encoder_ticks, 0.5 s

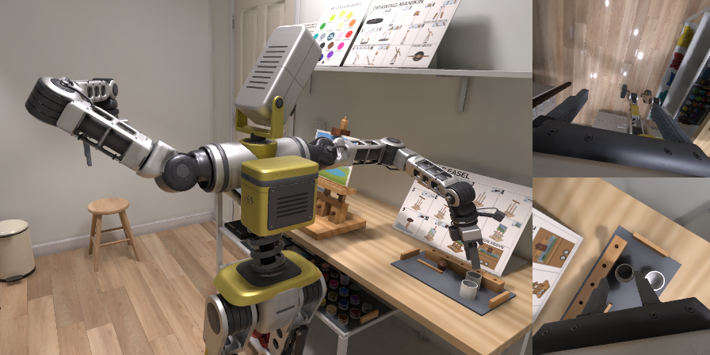R joints 149 92 43 99 -69 -68 119, -305 -533 89, -24 -23 -94, -70 71 0, 45. L joints -20 126 34 105 125 -89 32, 381 315 329, 0 0 -100, 0 -100 0, 110. Torso joints 467. Base. Camera -776 494 612, 81 -52 -29, -53 -85 3
3747,3098,2538,3176,1263,1277,3404,45,1818,3485,2440,3246,3470,1031,2417,110,467,0,0,2048

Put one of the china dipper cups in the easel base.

3744,3137,2545,3152,1297,1275,3401,45,1818,3485,2440,3247,3470,1031,2418,110,467,0,0,2048
